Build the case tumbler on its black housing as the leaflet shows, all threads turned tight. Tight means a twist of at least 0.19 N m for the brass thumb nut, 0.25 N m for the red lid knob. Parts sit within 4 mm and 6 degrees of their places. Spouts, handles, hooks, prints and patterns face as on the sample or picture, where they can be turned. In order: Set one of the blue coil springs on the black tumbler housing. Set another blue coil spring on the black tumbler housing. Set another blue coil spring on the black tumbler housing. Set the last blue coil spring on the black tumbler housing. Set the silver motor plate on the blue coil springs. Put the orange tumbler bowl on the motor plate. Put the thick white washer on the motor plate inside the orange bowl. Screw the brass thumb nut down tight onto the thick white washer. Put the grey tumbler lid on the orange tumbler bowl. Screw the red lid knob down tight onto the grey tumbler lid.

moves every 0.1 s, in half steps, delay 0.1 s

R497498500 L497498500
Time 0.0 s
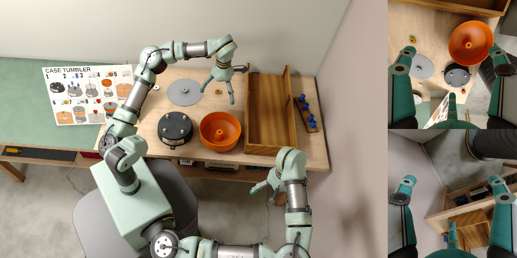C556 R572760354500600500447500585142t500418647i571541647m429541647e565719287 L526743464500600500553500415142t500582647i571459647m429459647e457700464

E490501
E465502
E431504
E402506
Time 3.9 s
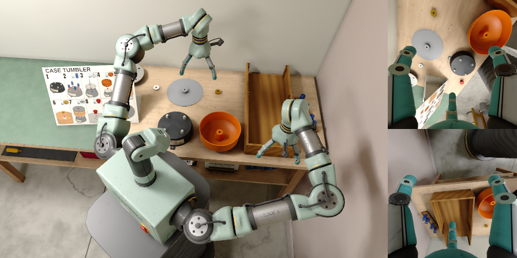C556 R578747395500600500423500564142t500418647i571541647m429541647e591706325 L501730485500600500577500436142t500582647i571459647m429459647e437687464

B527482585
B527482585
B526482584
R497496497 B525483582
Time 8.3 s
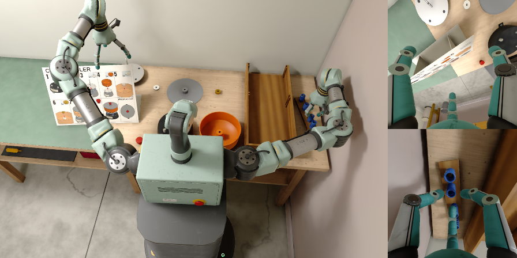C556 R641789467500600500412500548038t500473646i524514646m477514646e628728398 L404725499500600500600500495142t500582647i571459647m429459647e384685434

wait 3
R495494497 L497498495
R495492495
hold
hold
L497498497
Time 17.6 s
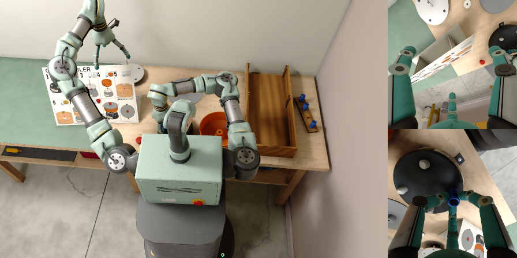C556 R462786445500600500403500476019t500484646i517511647m485509647e530729457 L403725499500600500600500495142t500582647i571459647m429459647e384684434

R503486497500498500500t500497500i503501500m498501500
R508472498t500496500i503502500m497502500
R527456499501494502500t500490501i508504500m491505500
R551450499501484502500i505502500m493504500
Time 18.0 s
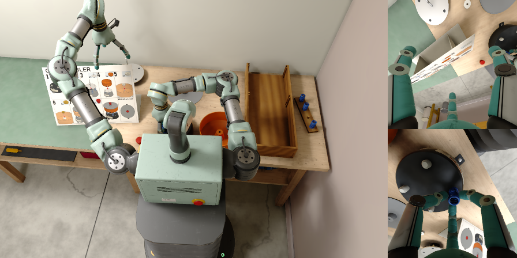C556 R462784445500600500403500475027t500480646i520513647m482511647e531728457 L403725499500600500600500495142t500582647i571459647m429459647e384684434

R583456503502472499500t500494500
R611466504500460500500
R634478508500452500500
R649486508500446500500
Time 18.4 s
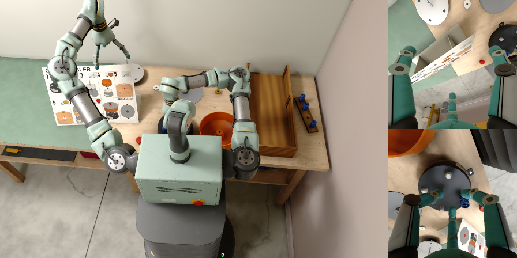C556 R477777446500600500409500458040t500472646i524514647m476514647e543722458 L403725499500600500600500495142t500582647i571459647m429459647e384684434

R655492507500442500500
R657496506499442498500
R657498506499442498500
R657500508499442498500
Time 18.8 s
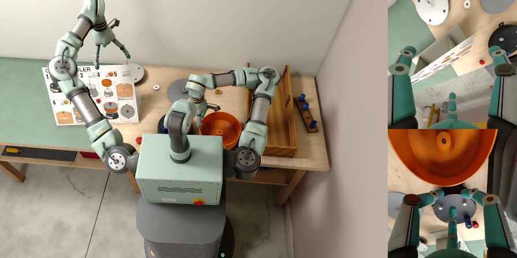C556 R504776448500600500428500430040t500472646i524514647m476514647e570718453 L403725499500600500600500495142t500582647i571459647m429459647e384684433

R655500509500440500500
R657498508500440500500
R657498506500440500500
R657498506501442498500
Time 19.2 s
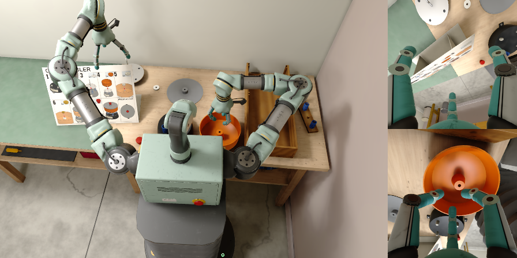C556 R531776450499600500457500410040t500472646i524514647m476514647e597716438 L403725499500600500600500495142t500582647i571459647m429459647e384685433

R655498507501442498500
R655498509501440498500
R655500509500440500500
R655500509500440500500
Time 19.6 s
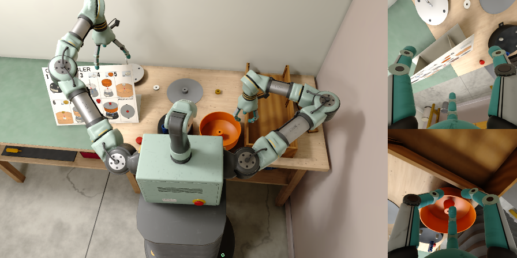C556 R558776452500600500491500400040t500472646i524514647m476514647e617715417 L404725499500600500600500495142t500582647i571459647m429459647e384685433

R655500509499440498500
R655498509501440498500
R655498507501440498500
R655498507501440498500
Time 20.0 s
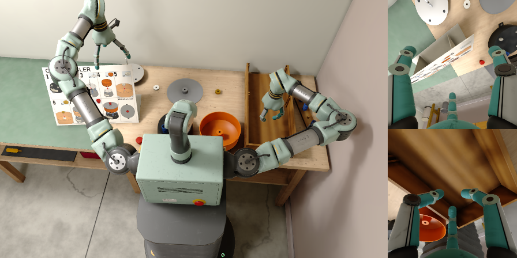C556 R586777454499600500526500404040t500472646i524514647m476514647e627718398 L404725499500600500600500495142t500582647i571459647m429459647e384685434

R653498507499440498500
R653500509501440498500
R653504509499440498500
R651510508501440498500e502498491
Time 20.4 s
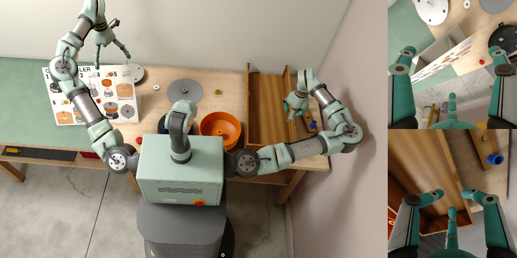C556 R613777455499600500558501419040t500472646i524514647m476514647e630721387 L404725499500600500600500495142t500582647i571459647m429459647e384685434

R636520507501446498500
R616532507501454498500
R586540504501466498500
R556544502499476498500
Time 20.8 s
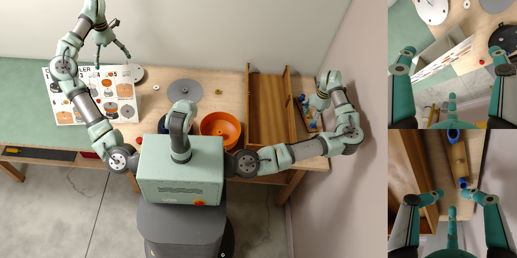C556 R637782457499600500580501440040t500472646i524514647m476514647e631721386 L404725499500600500600500495142t500582647i571459647m429459647e384685434

R531538500500486500500
R512530499500492500500
R502516499
R498508499
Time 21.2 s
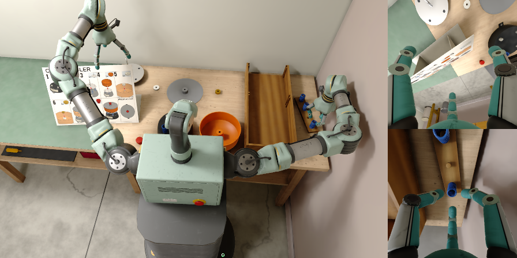C556 R643789457499600500585501447040t500472646i524514647m476514647e631723388 L404725499500600500600500495142t500582647i571459647m429459647e384685434

hold
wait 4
R495496497
R493494498
hold
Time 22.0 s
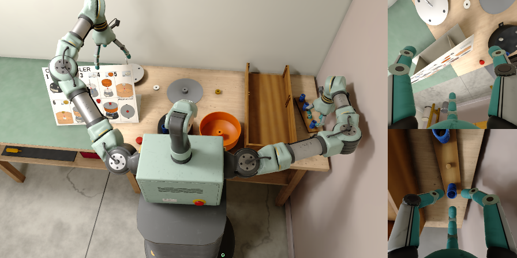C556 R643790457499600500585500448040t500472646i524514647m476514647e631723388 L404725499500600500600500495142t500582647i571459647m429459647e384685434

hold
hold
R498508499501500498500t500502500i498499500m502499500
R498518499t500503499i496497498m505497498
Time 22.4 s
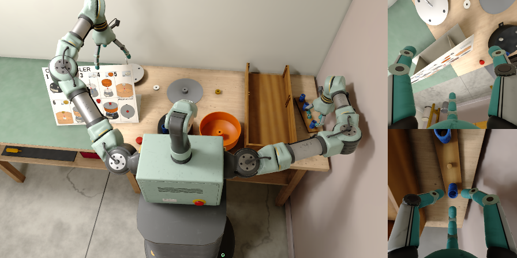C556 R642790457499600500585500448040t500472646i524514647m476514647e631723388 L404725499500600500600500495142t500582647i571459647m429459647e384685434

R497530497t500501500i498499500m501499500
R499532496t500504499i494496498m506496498
R499528496t500499501i501501501m499500501
R499516498t500499501i501501501
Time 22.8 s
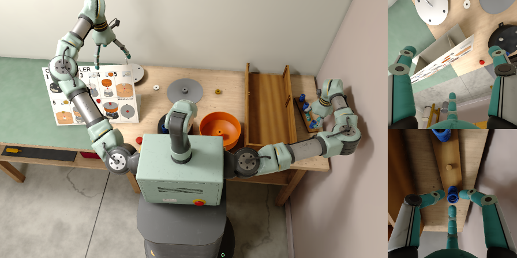C556 R642795457500600500585500448031t500476646i520512646m480512646e631725388 L404725499500600500600500495142t500582647i571459647m429459647e384685434

R498506499
hold
hold
hold
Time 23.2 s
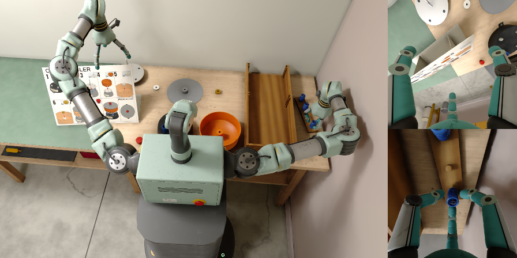C556 R642797457500600500585500448035t500474647i522513647m478512647e631725388 L404725499500600500600500495142t500582647i571459647m429459647e384685434

Rt500505500i496497500m504498500
R498496499500498500500m505497500
R498496499500496500500t500506500i495497500
Rt500506500i495497500m505497500
R498496499500496500500t500505500i495497500m505497500
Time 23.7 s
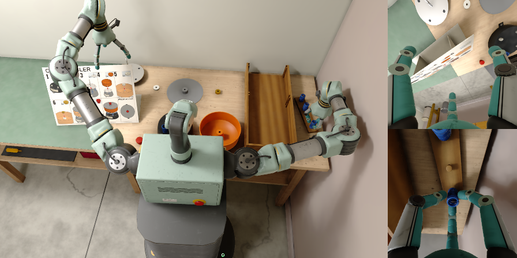C556 R642797457500600500586500449025t500480647i518510647m483510647e631725388 L404725499500600500600500495142t500582647i571459647m429459647e384685434

Rt500506500i499499500m505497500
R497496497500496500500t500503499i496498498m504498498
R499494496t500508496i489494494m510494494
R499484496500502500500t500510494i485492492m512492492
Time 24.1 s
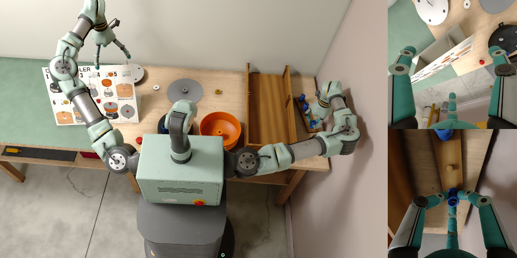C556 R642797457500600500587500451020t500483648i517510647m485509647e631725388 L404725499500600500600500495142t500582647i571459647m429459647e384685434

R499468498500508500500i486492493
R498444499t500509496i487493494m511493494
R494424500
R481402499i487492493m512493494
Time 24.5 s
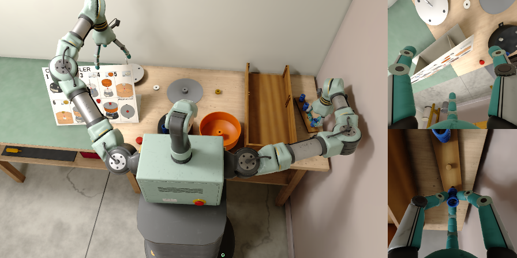C556 R642791457500600500585500448019t500483646i516509647m486508646e631724388 L404725499500600500600500495142t500582647i571459647m429459647e384685434

R461392500t500511495i485491492m514492493
R424400501t500512494i484491491m515491491
R389418502t500513494i483491491m516491491
R362446503e491472521
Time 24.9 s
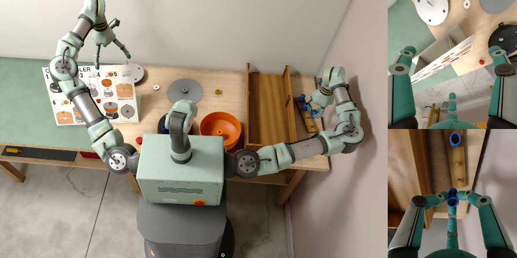C556 R634774458500600501585500448018t500483646i516509647m486508646e631720387 L404725499500600500600500495142t500582647i571459647m429459647e384685434

R351468506e489472528
R346486505
R346494505
R346498503
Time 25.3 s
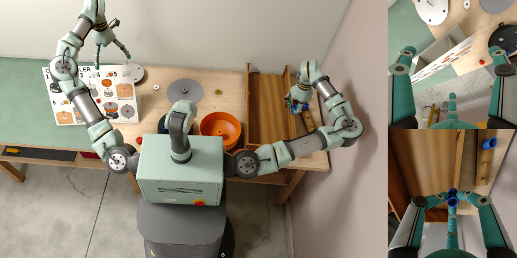C556 R609769459501600500585499448018t500483646i516509647m486509646e629716390 L404725499500600500600500495142t500582647i571459647m429459647e384685434

R346498503
R346498503
R346500505
R346500505
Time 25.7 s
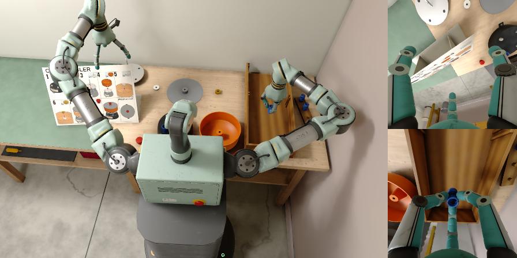C556 R582769460501600500585499448018t500483646i516509647m486509646e625713401 L404725499500600500600500495142t500582647i571459647m429459647e384685434

R346500505
R346498505e424480605
R346498505
R346498505
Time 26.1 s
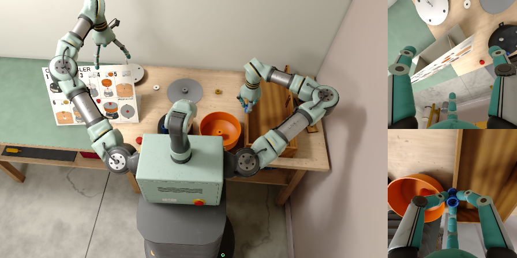C556 R555770462501600500585499448018t500483646i516509647m486509646e614710419 L404725499500600500600500495142t500582647i571459647m429459647e384685434

R348500503500498500500
R348500505
R348500505
R348500505
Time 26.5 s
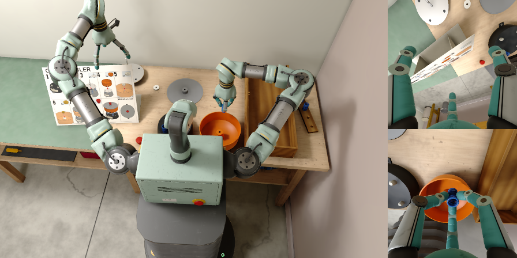C556 R528770463501600500586499449018t500483646i516509647m486509646e596707437 L404725499500600500600500495142t500582647i571459647m429459647e384684433

R348498505501500502500
R348498505
R350500504
R350502504
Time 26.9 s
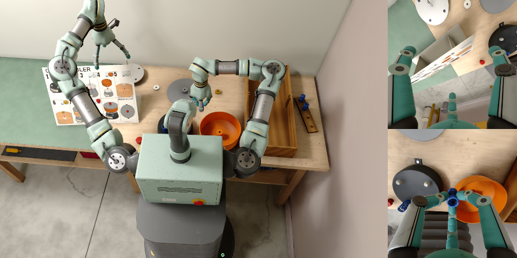C556 R501771464501600500586499449018t500483646i516509647m486509646e573707450 L403725499500600500600500495142t500582647i571459647m429459647e384684433

R352504504
R365510505
R381516502
R407522502
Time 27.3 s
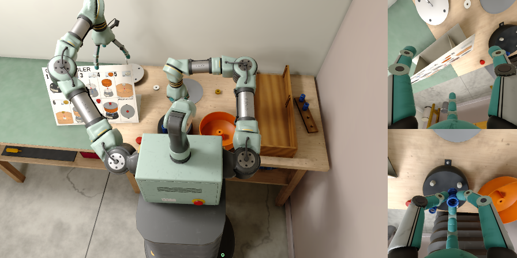C556 R475772465501600500586499449018t500483646i516509647m486509646e547708455 L403725499500600500600500495142t500582647i571459647m429459647e384684433

R432524501
R459524501
R479520499i482491490m515490491
R493514498
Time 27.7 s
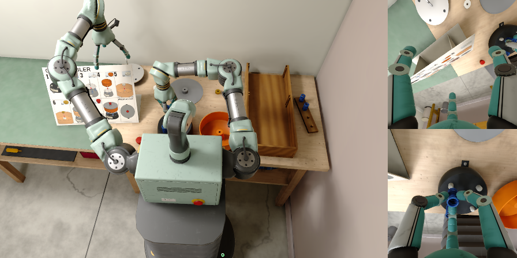C556 R463777466501600500586499449018t500483646i516509647m486509646e533711456 L403725499500600500600500495142t500582647i571459647m429459647e384684433

R499508498
hold
hold
hold
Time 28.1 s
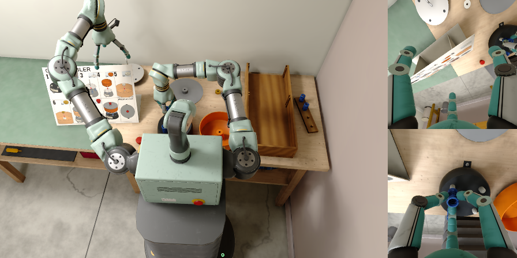C556 R463779466501600500586500449018t500483646i515509646m486508646e532713456 L403725499500600500600500495142t500582647i571459647m429459647e384684433

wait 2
R503498497
R505498497
hold
R505498497
hold
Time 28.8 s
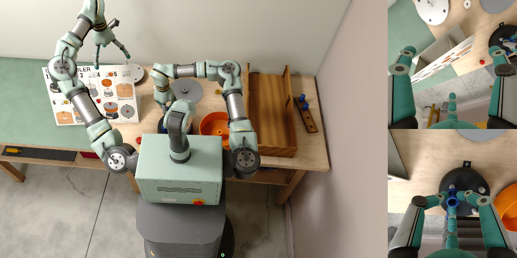C556 R463779466500600500586500449018t500483646i515509646m486508646e532713456 L403725499500600500600500495142t500582647i571459647m429459647e384684433

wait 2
R501502498
R501508496
R501514496
R501518496
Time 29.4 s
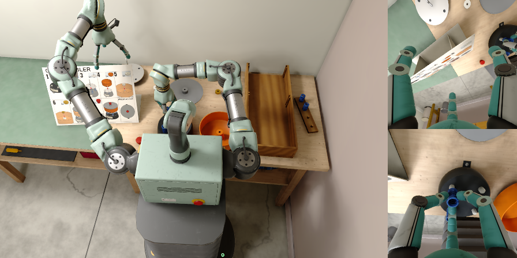C556 R463780466500600500586500449018t500483646i515509646m486508646e533713456 L403725499500600500600500495142t500582647i571459647m429459647e384684433

R503522497
R503526497
R501524498
R501518498
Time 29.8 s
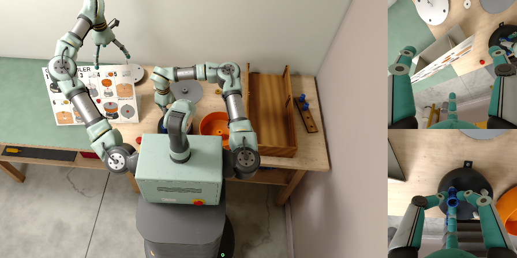C556 R463784466500600500586500449018t500483646i515509646m486508646e532716457 L403725499500600500600500495142t500582647i571459647m429459647e384684433

hold
R503500497
Ri483490491m516491491
hold
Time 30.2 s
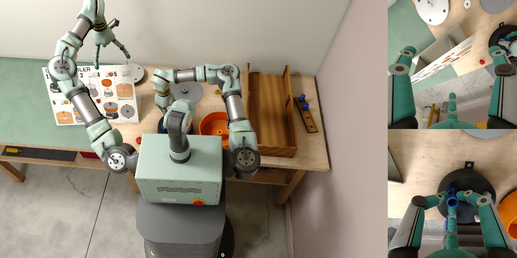C556 R463786466500600500586500449018t500483646i515509646m486508646e532718457 L403725499500600500600500495142t500582647i571459647m429459647e384684433

hold
R503498497500498500500t500507497i491495496m508495496
Rt500501500i499500500m500499500
R503498497500496500500t500499500i501501500m499501500
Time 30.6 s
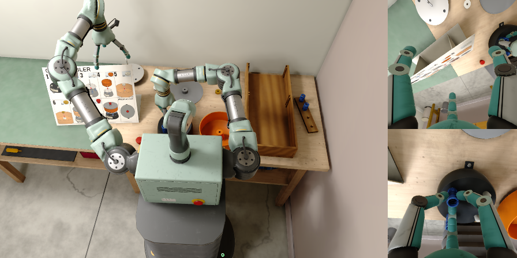C556 R463786466500600500586500449018t500483646i516509647m486508646e532718457 L403725499500600500600500495142t500582647i571459647m429459647e384684433

R503496497t500498500i502502500m498501500
R503484497500500500500t500497499i503502499m497502499
R508470498501504502500t500492500i507504500m493505500
R525456500t500491500m492505500
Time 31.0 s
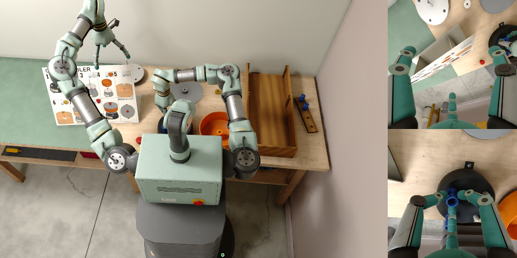C556 R463786466501600500587499450024t500480647i518510647m483509646e532717457 L403725499500600500600500495142t500582647i571459647m429459647e384684433

R550450503t500494500i505503500
R583454507500500500500
R610462510
R634474512
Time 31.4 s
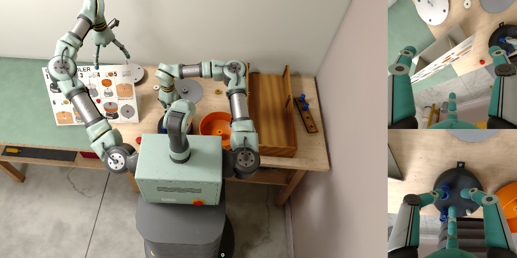C556 R470778467500600500586500449040t500472647i524514647m476514646e540712456 L403725499500600500600500495142t500582647i571459647m429459647e384684433

R646482513e634496481
R652488514
R655492515
R657492514
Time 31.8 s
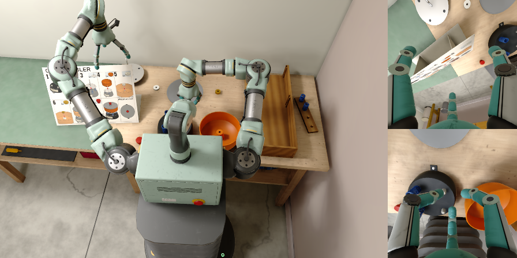C556 R494775469500600500586501449040t500472647i524514647m475514647e563710453 L403725499500600500600500495142t500582647i571459647m429459647e384684433

R657494515
R657494515
R655494515
R655494515
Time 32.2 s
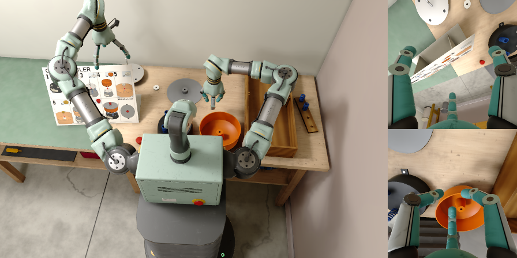C556 R522774472499600500586501449040t500472647i524514647m475514647e586709444 L403725499500600500600500495142t500582647i571459647m429459647e384685433

R655494515
R657494515
R657494515
R655494515
